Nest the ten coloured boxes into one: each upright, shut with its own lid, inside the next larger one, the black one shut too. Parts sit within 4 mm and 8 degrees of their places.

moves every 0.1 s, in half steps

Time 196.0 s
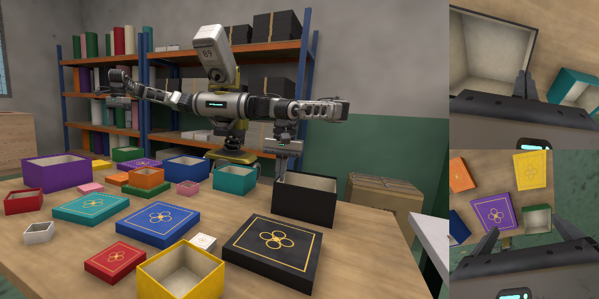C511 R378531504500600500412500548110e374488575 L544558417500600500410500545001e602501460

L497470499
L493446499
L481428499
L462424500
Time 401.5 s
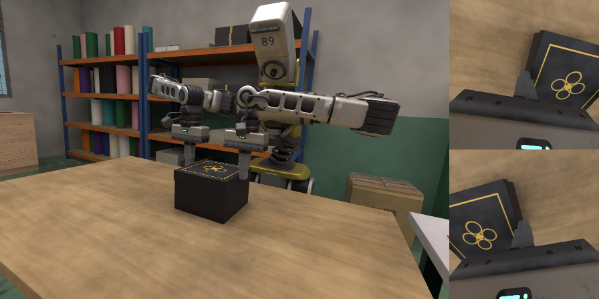C511 R472552418499600500412500548000e432487477 L513552396500600500412500548000e582504377

R502518499e501502497 L500520500
R500514500e503498496 L499514498
R500508500 L499508498
R500506500 L500504500
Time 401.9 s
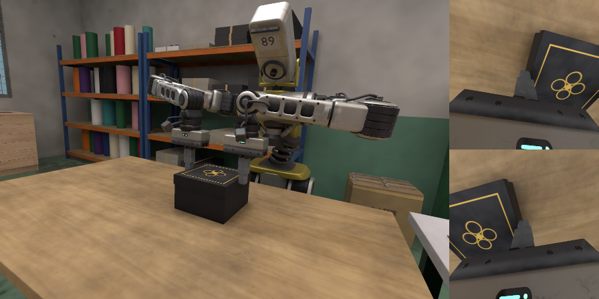C511 R472554418499600499412500548000e432487476 L513554396500600500412500548000e583505377

R498502501 L502502499
R496500502 L504502498
L504500498
hold
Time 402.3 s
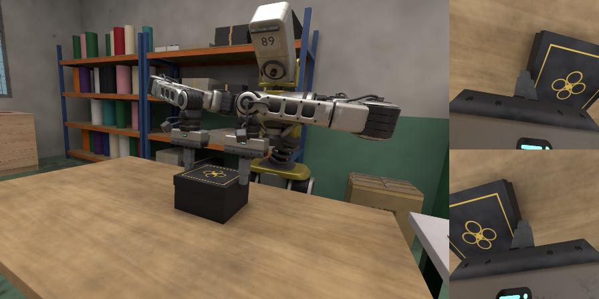C511 R472555418500600499412500548000e432488477 L513555396499600500412499548000e583506377

L502500499
hold
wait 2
R500488500 L500488500
R496472502 L504476500
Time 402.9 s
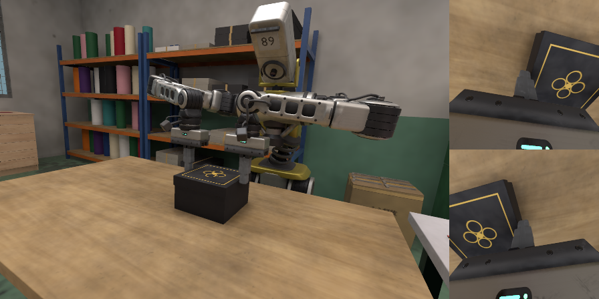C511 R472554418500600499412500548000e432487477 L513554396500600500412500548000e583505377

R481458520 L521460500
R460452540500500500540 L543454499500500500540
R442462560500500500540 L571462500500500500540
R428476572502500499540 L593476499499500498540
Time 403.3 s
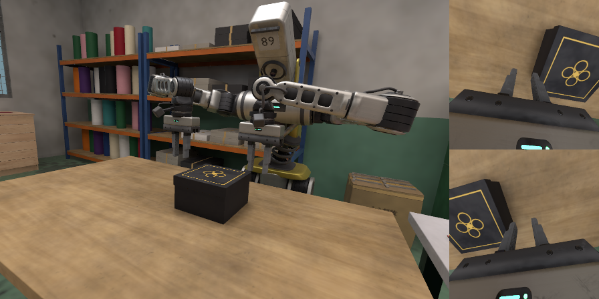C511 R462545428500600499412500548041e428485489 L525545395499600500412499548040e591502376

R423484577502500499540 L602484499499500498540e598490500
R425484576500500500540 L602488499502500499540e601490508
R437488564500500500540 L598488499502500499540
R451492548 L590488498
